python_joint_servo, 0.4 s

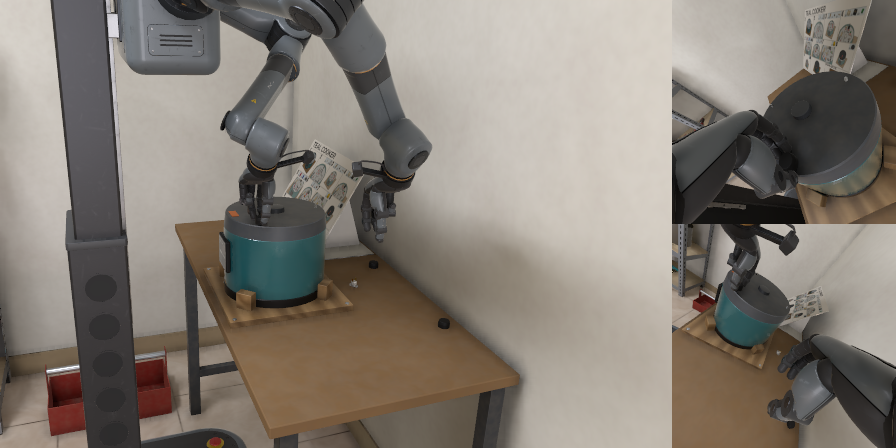R joints 44 82 -82 114 111 -28 -65, 411 -249 268, 1 0 -100, 17 98 0, 42, tips 16 18 124, 26 76 125, 6 76 125, -13 40 66. L joints 72 2 -114 105 80 -92 -141, 236 -17 236, 1 -1 -100, 6 -100 1, 28, tips 16 -25 123, 25 -69 125, 6 -69 125, -13 -40 66. Torso joints 902. Base. Camera -116 -1300 682, 36 87 -33, 93 -37 5
right.servo_j([0.765, 1.430, -1.435, 1.992, 1.937, -0.480, -1.127])
right.gripper.move(0.042)
right.move_thumb(0.016, 0.018, 0.124)
right.move_index(0.026, 0.076, 0.125)
right.move_middle(0.006, 0.076, 0.125)
right.move_ring(-0.013, 0.040, 0.066)
left.servo_j([1.265, 0.043, -1.985, 1.841, 1.405, -1.605, -2.469])
left.gripper.move(0.028)
left.move_thumb(0.016, -0.025, 0.123)
left.move_index(0.025, -0.069, 0.125)
left.move_middle(0.006, -0.069, 0.125)
left.move_ring(-0.013, -0.040, 0.066)
torso.move(0.902)
base.move(0.000, 0.000, 0.000)

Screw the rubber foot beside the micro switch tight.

right.servo_j([0.765, 1.432, -1.436, 1.994, 1.934, -0.479, -1.124])
right.move_thumb(0.016, 0.017, 0.124)
left.servo_j([1.129, 0.243, -1.796, 1.792, 1.594, -1.457, -2.025])
left.move_index(0.026, -0.069, 0.125)
left.move_middle(0.006, -0.068, 0.125)
left.move_ring(-0.013, -0.041, 0.066)
